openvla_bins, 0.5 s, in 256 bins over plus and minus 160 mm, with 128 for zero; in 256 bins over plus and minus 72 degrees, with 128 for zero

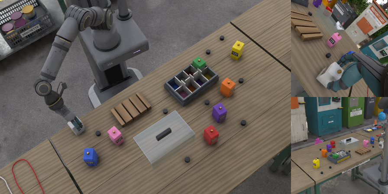R -309 111 1386, 10 51 85, 68 59 -43, 58, tips 13 4 104, 20 74 105, 5 75 106. Base. Camera 1285, -10 -51 -85

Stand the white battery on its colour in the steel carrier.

128 128 128 128 128 128 133 128 135 128 128 121 128 128 121 128 128 128 128
